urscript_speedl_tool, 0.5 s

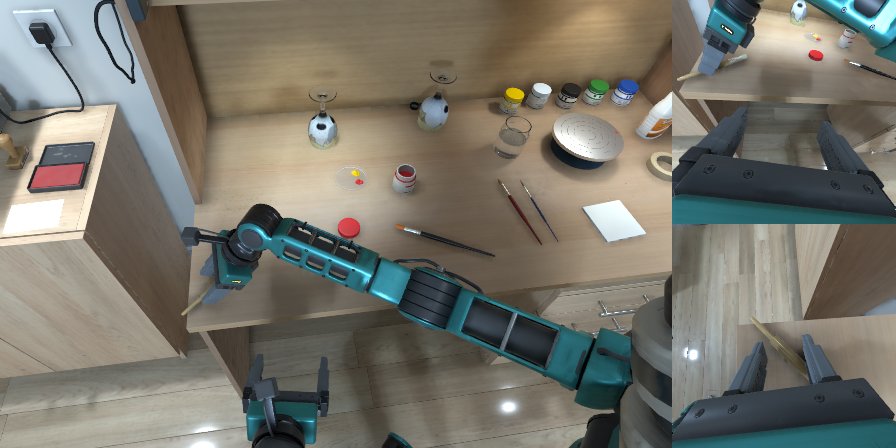R -227 741 387, -56 83 -8, -23 -6 97, 49. L -56 696 216, 3 50 87, 100 0 -4, 94. Camera 771, 2 81 59, 100 -2 0

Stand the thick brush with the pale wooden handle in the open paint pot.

speedl(in_tool([-0.009, -0.001, 0.021, 0.00, 0.00, 0.00]), a=5) # right
rq_move(123) # right
speedl(in_tool([0.000, 0.000, 0.000, 0.00, 0.00, 0.00]), a=5) # left
rq_move(1) # left
